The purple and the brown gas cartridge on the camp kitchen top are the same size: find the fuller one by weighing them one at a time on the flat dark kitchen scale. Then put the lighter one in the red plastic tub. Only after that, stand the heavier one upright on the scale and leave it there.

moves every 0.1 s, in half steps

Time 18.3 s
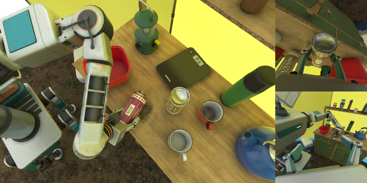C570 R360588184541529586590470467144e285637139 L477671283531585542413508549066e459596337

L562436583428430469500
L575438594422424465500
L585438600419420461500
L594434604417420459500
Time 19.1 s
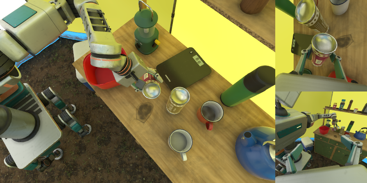C570 R360588184541529586590470467144e285637139 L504651312551586496425542449066e432617386

L622430583417426461500
L617436574418430463500e450566523
L609452562423436467500e464542516
L596470551432444471500
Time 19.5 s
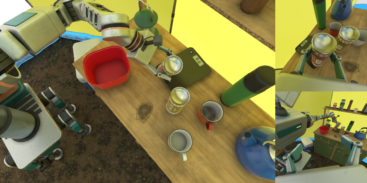C570 R360588184542529586590470467144e284637139 L522642324570570485459522411066e423628390

L574500536447456477500e477524508
L551524523464470483500e479518509
L528528511478484489500e484510507
L513520505
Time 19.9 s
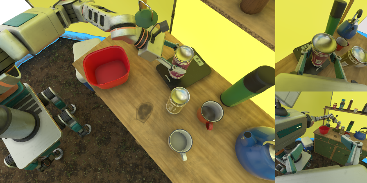C570 R360588184542529586590470467144e284637139 L532643329580558484479501402066e419632392

L504508500496498499500
hold
hold
hold
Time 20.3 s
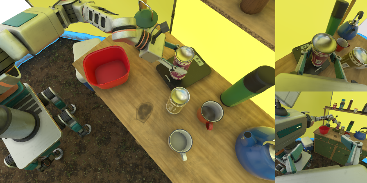C570 R360588184542529586590470467144e284637139 L533644329580557484480500402066e419632392

L500502500
L500504500
L500508500
L500512500
L500514500
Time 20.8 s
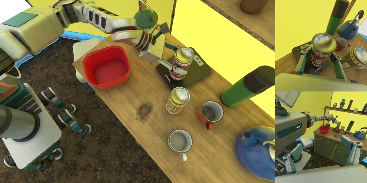C570 R360588184542529586590470467144e284637139 L533645329580557484480500402066e419632392

L498514499
L498512499
L498512499
L500512500
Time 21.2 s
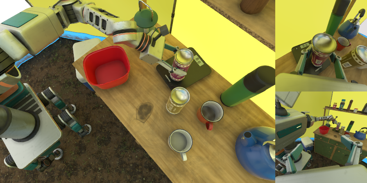C570 R360588184542529586590470467144e284637139 L533648329580557484480500402066e418633392

L500512500
L499514502
L499514502
L500498500
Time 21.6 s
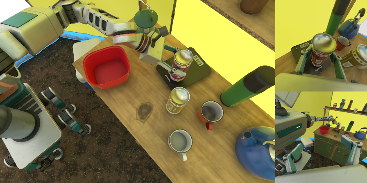C570 R359587184542529586590470467144e284637139 L533649329581557484480500402066e418633392

hold
hold
hold
hold
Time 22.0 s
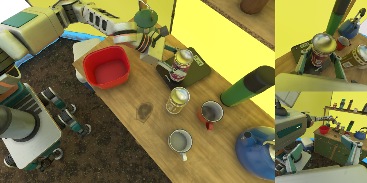C570 R360588184541529586590471467144e284637139 L533649329580557484480500402066e418632392

hold
L500500500500500500524
hold
hold
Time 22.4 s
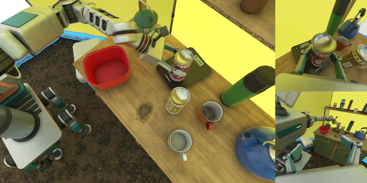C570 R360588184542529586590470467144e284637139 L533649329580557484480500402066e418632392

hold
hold
hold
L499500502502500505500
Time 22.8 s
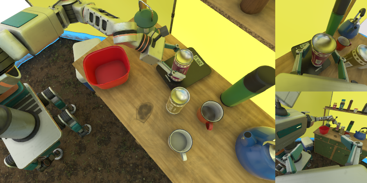C570 R360588184542529586590470467144e284637139 L533649329580557484480500402090e418632392

L499502502504500517500
L499502502507500531500
L498502499508500540500
L496502499508500544500
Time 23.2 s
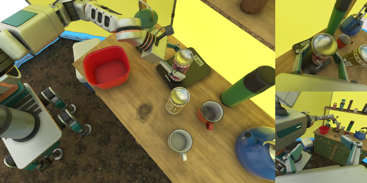C570 R360588184542529586590470467144e284637139 L533649330573567485480500402090e422627391

L494502498509500542500
L496502499508500535500
hold
L498500499
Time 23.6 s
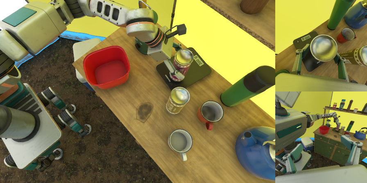C570 R360588184542529586590470467144e284637139 L532649329559580488480500402090e430619387

hold
hold
hold
L500500500500500500460
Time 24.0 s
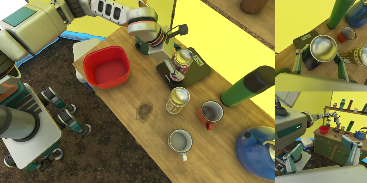C570 R360588184542529586590470467144e284637139 L532649329557581489480500402090e430618386

L500500500500500500460
L500500500500500500460
L500500500500500500460
L500500500500500500490
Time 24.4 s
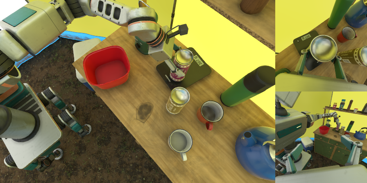C570 R360588184542529586590470467144e284637139 L532649329557581489480500402067e430618386

L500500500500500500490
L500498500500500500490
L490484503504502500500
L475464503510508497500
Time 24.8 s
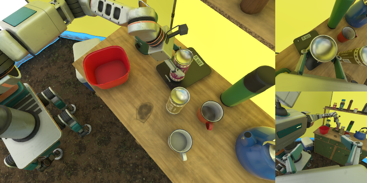C570 R360588184541529586590471467144e284637139 L532649330557582489480501402067e430618386

L448438507519518495500e485508511
L416418512527528491500
L390410517532536491500
L372412520532540491500
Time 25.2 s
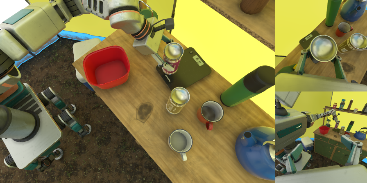C570 R360587184541529586590470467144e284637139 L520637331559580492466515407067e427620389

L361418520526540495500
L354426520518538498500e440512537
L348434519509536506500
L344440518498536510500
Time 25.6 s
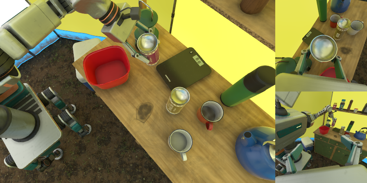C570 R360588184541529586590470467144e284637139 L497626334558580487449524417067e417622395

L341446515490536515500
L340450514484538519500e440524526
L341456510479542520500
L344464507477548519500
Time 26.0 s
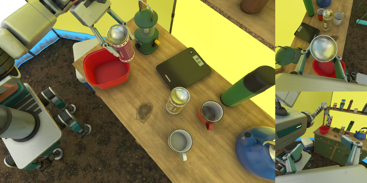C570 R360588184541529586590470467144e284637139 L473618336546583470432512428067e408625400

L356480505479550515500
L372500503482550512500e437546514
L403524500486540507500
L435544500491528505500
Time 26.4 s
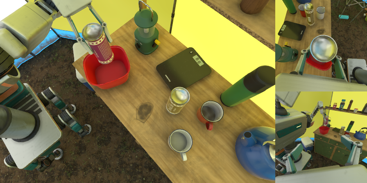C570 R359587184541529586590470467144e284637139 L456618337533582454417502444067e398631402

L466542499494516504500
L483528500
L494512500
L497502501500502500500
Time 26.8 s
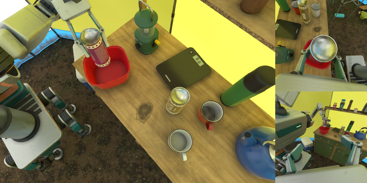C570 R360588184541529586590471467144e284637139 L452623337529582450413500450067e393636402

L498500499
hold
L500500500
L500520500
L499546502e474534494
L499576502e454556490
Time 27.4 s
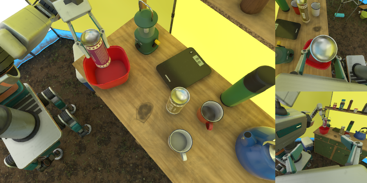C570 R360588184542529586590470467144e284637139 L452626337529582450413500451067e391638402

L500594500e446566485
L500598500e440566483
L497594501e440558483
L497584501e446550483
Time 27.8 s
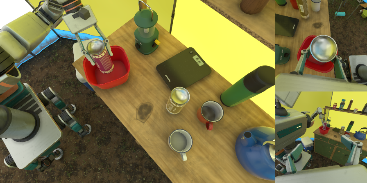C570 R359587184541529586590470467144e284637139 L452641337529581449413500451067e382648399

L500572500e457542483
L498560510507500498500e493562463
L498546516509500499500e538596431
L499528504502500501500e575618403
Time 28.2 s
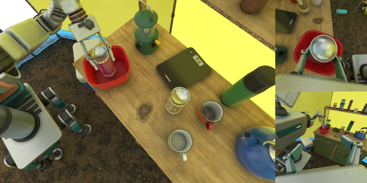C570 R359587184542529586590470467144e284637139 L451651338529582451413502451067e379658394

L503510488495500502500e574592415
Le554552444
hold
hold
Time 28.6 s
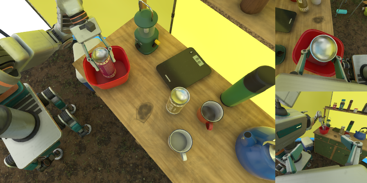C570 R360588184542529586590470467144e284637139 L452653337529582450413500451067e388669384

L499498497
hold
hold
L500500500500500500540
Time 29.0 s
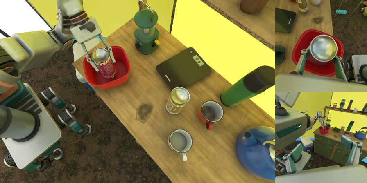C570 R360588184542529586590470467144e284637139 L452653337528582450413500451067e388670383

L500500500500500500540
L500500500500500500540
L500500500500500500538
hold
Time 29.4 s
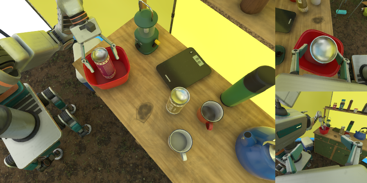C570 R360588184542529586590470467144e284637139 L452653337528582450413500451107e388670383

hold
L501498498500498500500
L505484493500496500500
L512464481501490498500e534478511
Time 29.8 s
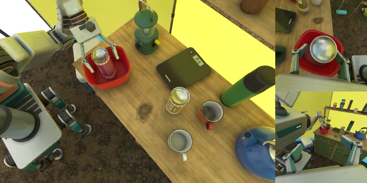C570 R360588184542529586590470467144e284637139 L452652336529582450414500450108e389669383

L533450455501482496500e565464511
L555446425501472496500e590454506
L579450404501464496500e610442499
L596454394501458496500e620432496
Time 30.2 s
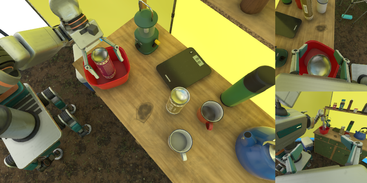C570 R360587184542529586590470467144e284637139 L460644326537582456422502438107e401663385

L611460400500452494500e615416496
L625464408498450493500e611400497
L634468418497448492500e599392500
L639470426495448491500e591382499
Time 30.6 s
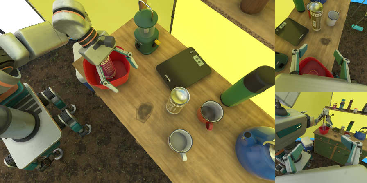C570 R360588184542529586590470467144e284637139 L479638312549581468441504419107e419648385

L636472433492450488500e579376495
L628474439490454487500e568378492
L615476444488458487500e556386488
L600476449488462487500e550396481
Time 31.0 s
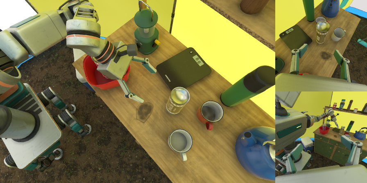C570 R360587184542529586590470467144e284637139 L499634302559577478463503407107e431629384

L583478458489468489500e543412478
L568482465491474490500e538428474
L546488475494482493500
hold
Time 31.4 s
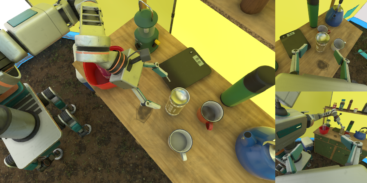C570 R360588184542529586590471467144e284637139 L509632297565574484476500403108e437616380

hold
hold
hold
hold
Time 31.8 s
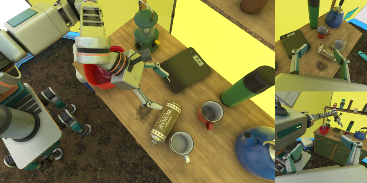C570 R360588184542529586590470467144e284637139 L509631296566573484477500403107e438615380

hold
L506512496494492510492
L512526492489482523500
L521546485479468543500
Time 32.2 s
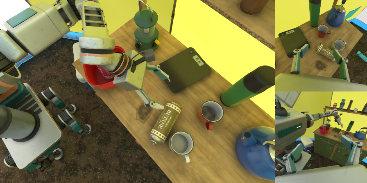C570 R359588184542529586590470467144e284637139 L510633296562577485482495402099e439614379

L528560479473456558500
L533570476469448567500
L533574476467442573500
L533574477466440575500
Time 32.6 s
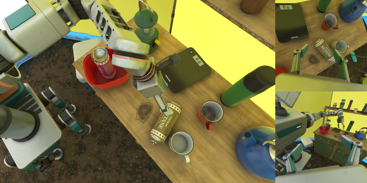C570 R360588184542529586590470467144e284637139 L515644292535592485514479403099e445605371

L530572478467438577500
L528568479467438577500
L526564482470438576500
L524558484471440573500
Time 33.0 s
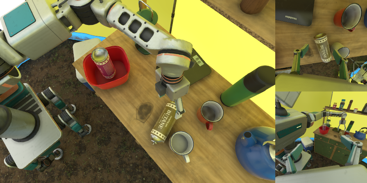C570 R360588184542529586590470467144e284637139 L519655289502597475553478418099e451599360

L522550487475444568500
L520542488478450560500
L517536490481456553500
L514530493485462543500
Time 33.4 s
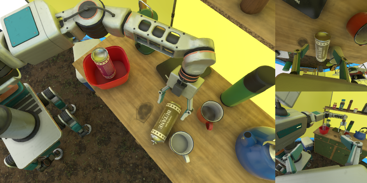C570 R360588184542529586590470467144e284637139 L522662288479590462578492438099e457599346

L511524494489470534500
L509514495492480520500
hold
L501502498499496504500
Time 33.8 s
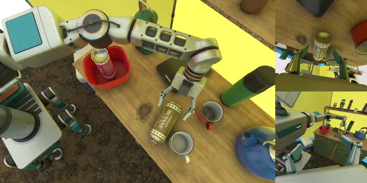C570 R360588184542529586590470467144e284637139 L523664287473585455585499447100e460603338

L500500500
hold
hold
hold
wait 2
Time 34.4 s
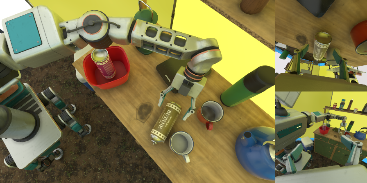C570 R360588184542529586590470467144e284637139 L523664287472585455585500447100e460603337

L494520489
L488538480500502500500
L483554472
L484556470
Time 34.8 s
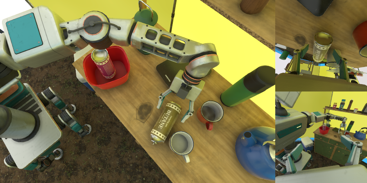C570 R360588184542529586590470467144e284637139 L522669285472585455585500447099e460604337

L484550474
L487538480
L491526486
hold
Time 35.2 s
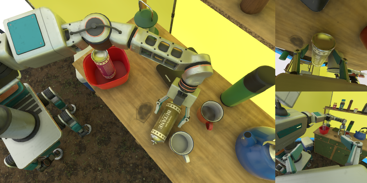C570 R360588184542529586590470467144e284637139 L520675281472585455584500446100e460607338

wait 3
L500500500500500500460
L500500500500500500460
L500500500500500500460
hold
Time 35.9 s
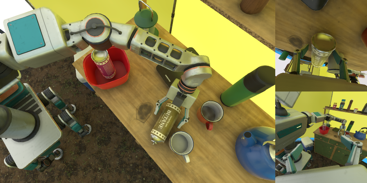C570 R360588184542529586590470467144e284637139 L519676280472585455585500447100e460607338

hold
hold
L500500500500500500460
L500500500500500500460
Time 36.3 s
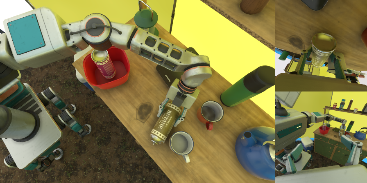C570 R360588184542529586590470467144e284637139 L519676280472585455585500447066e460607338

L501496503500502500490
L500478511503504493490
L500458522507508483490
L498436542514516465500
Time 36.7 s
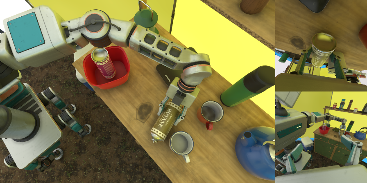C570 R360588184541529586590471467144e285637139 L520674282474586457584498445066e459606341

L496424563521526448500
L499424579528534436500
L503428589531540428500
L511430592532544425500
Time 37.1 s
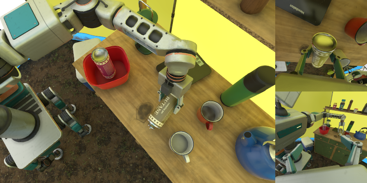C570 R360588184541529586590470467144e284637139 L519662294501597474568480429066e452602359

L516430595533546423500
L524430596533548423500
L532430599535548423500
L539434602537548424500
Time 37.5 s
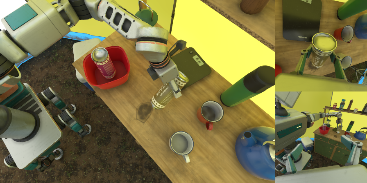C570 R360588184541529586590471467144e285637139 L522653307532594485541472413066e442609375

L545438604539548423500e425572576
L549446603538546425500e423574569
L551454600537542429500e419578563
L548464590534538436500
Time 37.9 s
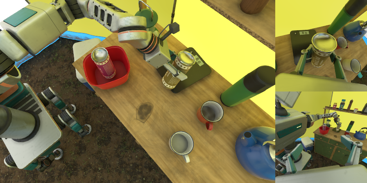C570 R360587184541529586590470467144e284637139 L530645323564576490508481402066e431619386

L544476580529532443500
L536494566525526452500
L529510552519520462500
L519514533512512475500
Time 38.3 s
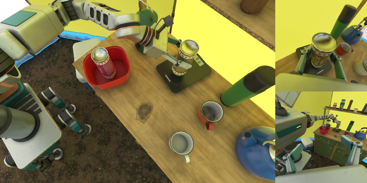C570 R360588184541529586590470467144e284637139 L536643334581558489489496401066e420628392

hold
hold
hold
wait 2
L498502499
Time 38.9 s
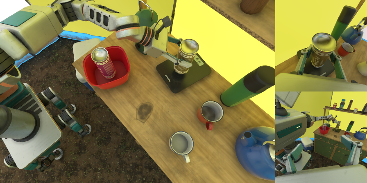C570 R360588184541529586590470467144e284637139 L538644336584553488486500401066e417631393

L498504499
L500508500
L500512500
L499512502
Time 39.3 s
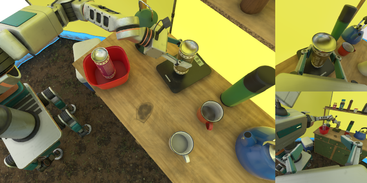C570 R360588184541529586590470467144e284637139 L538645336584553488486499401066e417631393

L499512502e496512499
L498512499
L498512499
L498514499
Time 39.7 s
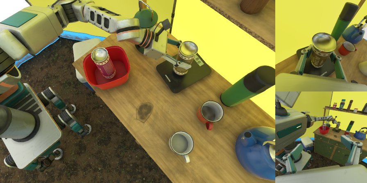C570 R360588184542529586590471467144e284637139 L538648336584553488486499401066e417632393

L500512500
L500512500
L500512500
L500500500
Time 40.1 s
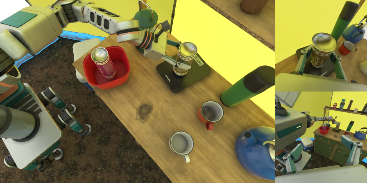C570 R359587184542529586590470467144e284637139 L537649336584553488486500401066e416633393

hold
hold
L500498500500500500500
hold
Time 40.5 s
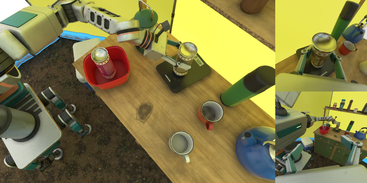C570 R360588184542529586590471467144e284637139 L538649336584553488486500401066e416632393

hold
L500500500500500500540
L500500500500500500540
L500500500500500500540
